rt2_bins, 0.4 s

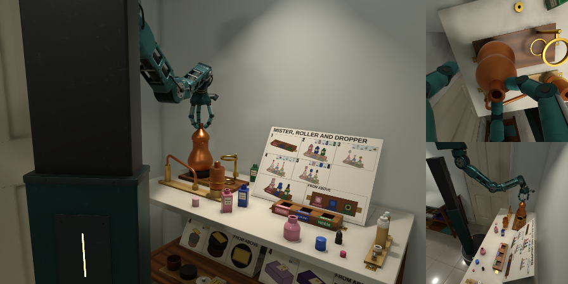R 622 -183 1052, 0 -2 -100, -97 -22 0, 59, tips 0 -70 153, 19 11 152, -19 11 152. Base. Camera -758 -288 1251, 98 3 -20, 4 -100 2

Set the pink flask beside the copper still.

0 125 127 146 128 128 128 153 128 128 128 128 128 128 128 128 128 128 128 128
